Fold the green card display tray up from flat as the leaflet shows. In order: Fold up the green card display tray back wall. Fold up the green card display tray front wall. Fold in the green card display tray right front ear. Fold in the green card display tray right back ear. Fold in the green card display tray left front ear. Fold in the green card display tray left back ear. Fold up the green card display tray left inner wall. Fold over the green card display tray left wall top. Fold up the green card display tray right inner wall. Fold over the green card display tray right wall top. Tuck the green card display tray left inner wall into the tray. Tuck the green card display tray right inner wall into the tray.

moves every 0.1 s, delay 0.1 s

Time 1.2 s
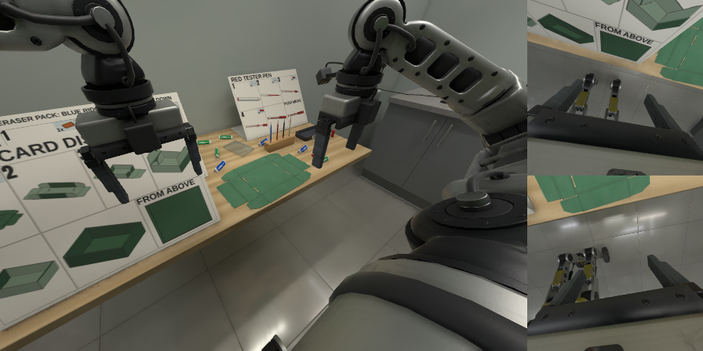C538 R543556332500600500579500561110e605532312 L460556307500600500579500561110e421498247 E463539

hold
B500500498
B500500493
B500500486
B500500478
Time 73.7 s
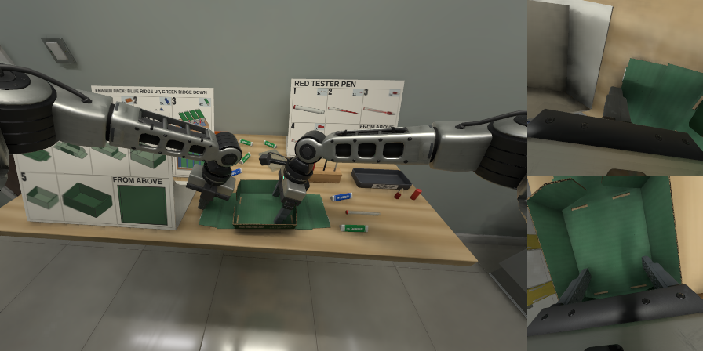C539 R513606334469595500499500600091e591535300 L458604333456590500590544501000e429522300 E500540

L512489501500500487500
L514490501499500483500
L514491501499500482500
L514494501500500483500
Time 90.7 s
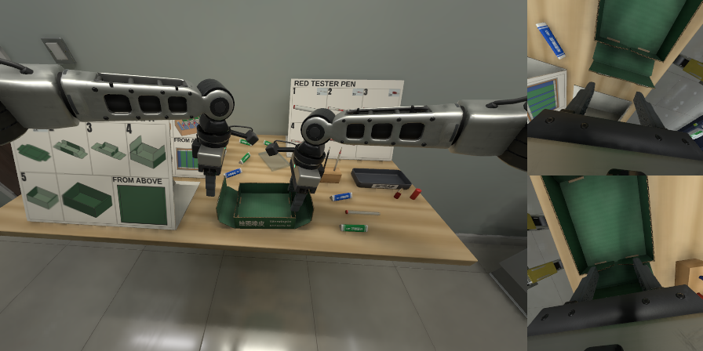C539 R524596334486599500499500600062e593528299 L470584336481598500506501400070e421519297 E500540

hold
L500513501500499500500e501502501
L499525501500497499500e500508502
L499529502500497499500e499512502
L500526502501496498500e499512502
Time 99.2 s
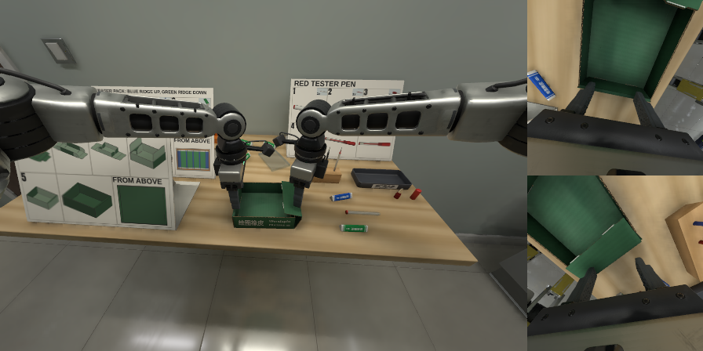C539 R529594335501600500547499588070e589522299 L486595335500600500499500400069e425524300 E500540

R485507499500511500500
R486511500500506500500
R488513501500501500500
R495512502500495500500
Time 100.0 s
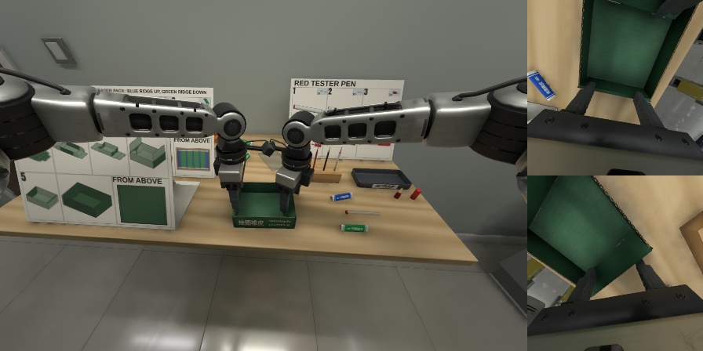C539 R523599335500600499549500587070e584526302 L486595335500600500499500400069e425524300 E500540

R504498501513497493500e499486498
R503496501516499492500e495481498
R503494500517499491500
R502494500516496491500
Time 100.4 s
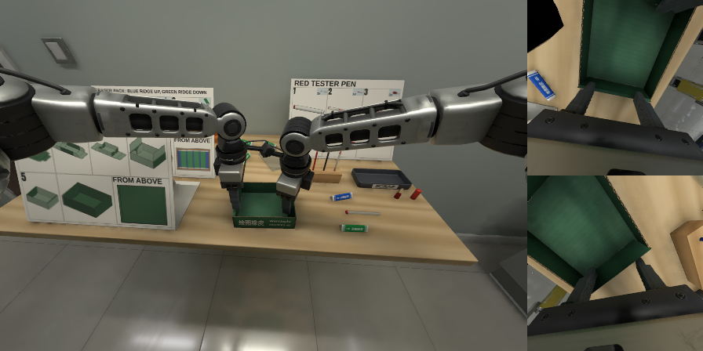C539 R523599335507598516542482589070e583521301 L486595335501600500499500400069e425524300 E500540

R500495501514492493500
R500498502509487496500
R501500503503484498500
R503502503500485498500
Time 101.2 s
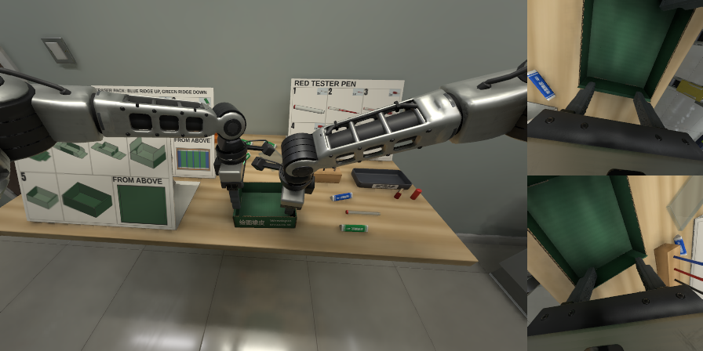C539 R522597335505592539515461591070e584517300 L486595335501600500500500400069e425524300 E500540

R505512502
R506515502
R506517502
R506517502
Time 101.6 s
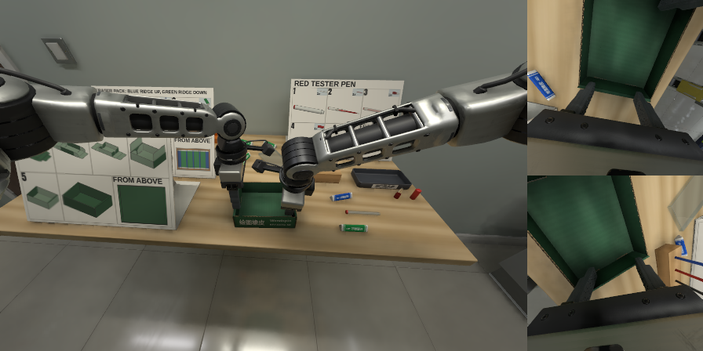C539 R522599335504591541514459590070e584519301 L486595335501600500500500400069e425524300 E500540

hold
hold
R503505502496505499500e495498501
R501495503494508499500
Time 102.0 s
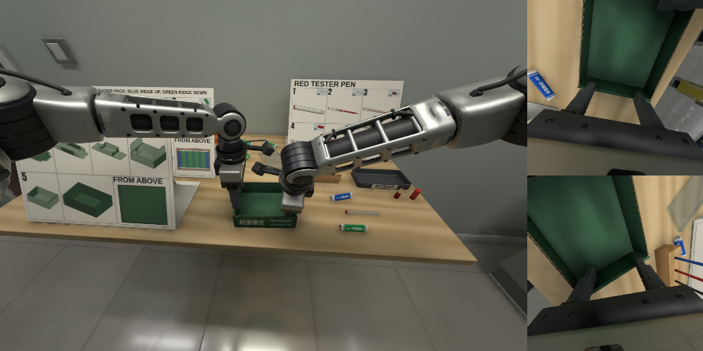C539 R522599336505590542513457590070e584519301 L486595335501600500500500400069e425524300 E500540

R499480504491503500500
R496466502488495502540 L498510500
R499463494488492502500 L500501499500500501500
R503464487490493501500 L501488498500500501540
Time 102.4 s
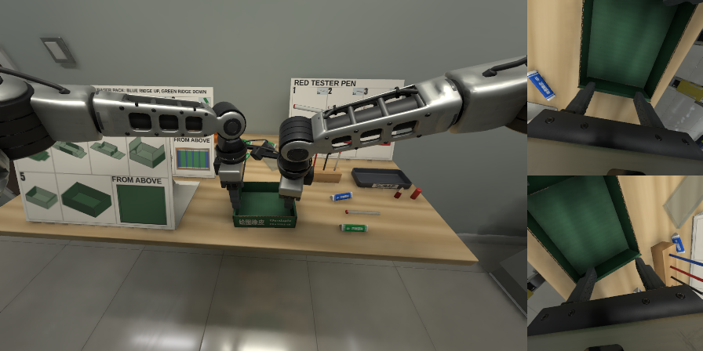C539 R521590336506595531516468594071e584514299 L486595335501600500500500400069e425524299 E500540

R506464483491493501500e513484489 L500472493502500500500
R507464482491493501500e512483488 L497461488504499500500
R507464483492494501500e511487489 L495459486505499500500
R507467485492494500500 L496460486505500500500
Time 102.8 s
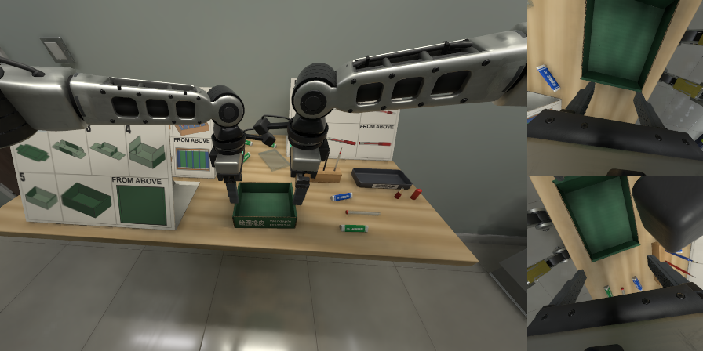C539 R524572328501599516504484599110e591507293 L485582330500600504501504400070e421515296 E500540

R505480491495496500500 L496462486504500500500
L496466487503500500500e491481488
L497479492502500500500
R499501500 L499491497
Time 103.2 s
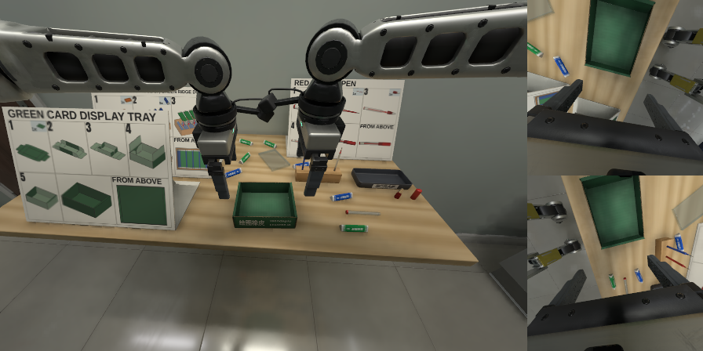C540 R526565324500599510499490599110e593506291 L484567325500600510501510400109e417509291 E500540

L500498499
hold
hold
hold
hold
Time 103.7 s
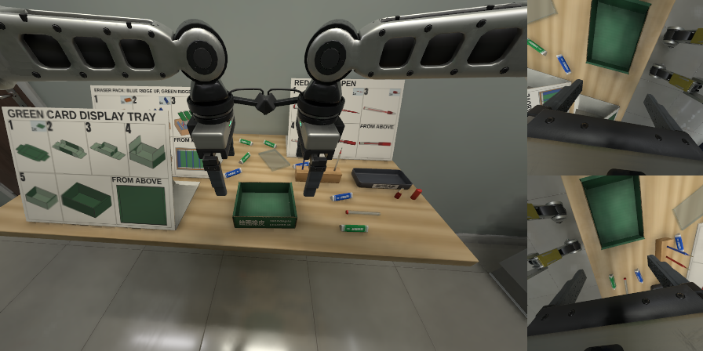C540 R526565324500599510500490599110e592506292 L483565324500599510501510401109e417507290 E500540

R500501499 L500501499
hold
hold
hold
hold
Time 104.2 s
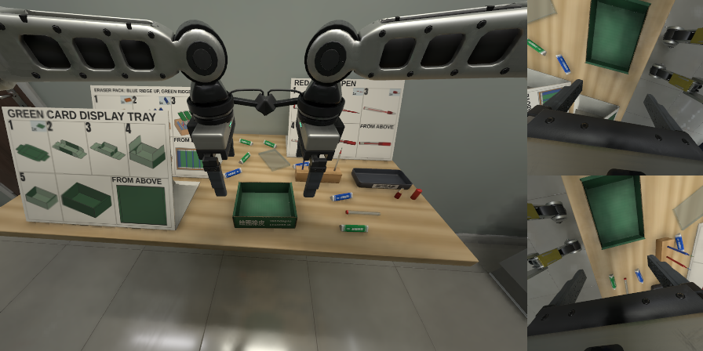C540 R526565324500599510500490599110e592506292 L483565324500599510501510401109e417508290 E500540

hold
hold
hold
hold
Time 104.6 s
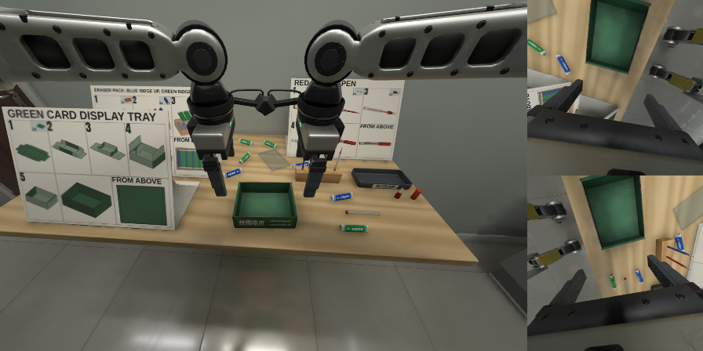C540 R526565324500599510500490599110e592506292 L483565324500599510501510401109e417508290 E500540

hold
hold
hold
hold
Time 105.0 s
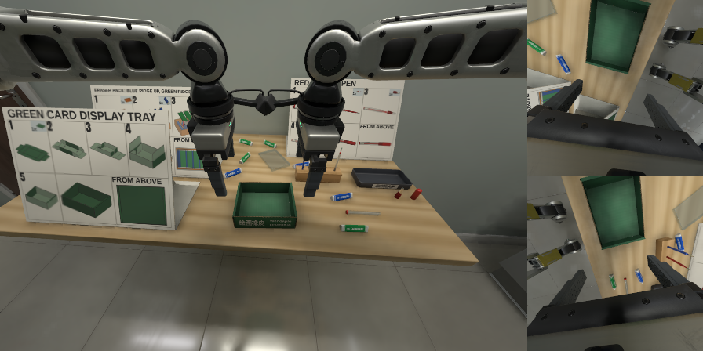C540 R526565324500599510500490599110e593506292 L483565324500599510501510401109e417508290 E500540

done
